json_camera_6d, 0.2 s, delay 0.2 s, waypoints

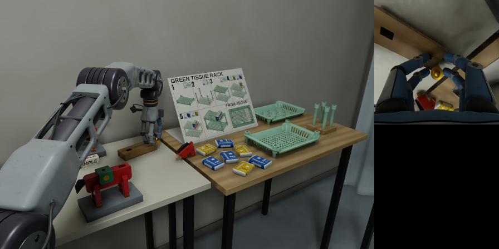R -145 60 1202, -1 92 38, 28 -37 89, 27, tips 19 -21 146, 18 22 146, -18 20 146, -18 -23 146. Camera 554, 0 -93 -38
{"arm": {"position": [-0.145, 0.060, 1.202], "rotation": [-0.961, -0.112, 0.255, 0.278, -0.367, 0.888], "gripper": 0.027, "thumb": [0.019, -0.021, 0.146], "index": [0.018, 0.022, 0.146], "middle": [-0.018, 0.020, 0.146], "ring": [-0.018, -0.023, 0.146]}}

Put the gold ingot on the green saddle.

{"arm": {"position": [-0.144, 0.060, 1.202], "rotation": [-0.960, -0.112, 0.255, 0.279, -0.367, 0.888], "gripper": 0.016, "thumb": [0.019, -0.015, 0.146], "index": [0.018, 0.017, 0.147], "middle": [-0.018, 0.019, 0.147], "ring": [-0.018, -0.017, 0.147]}}
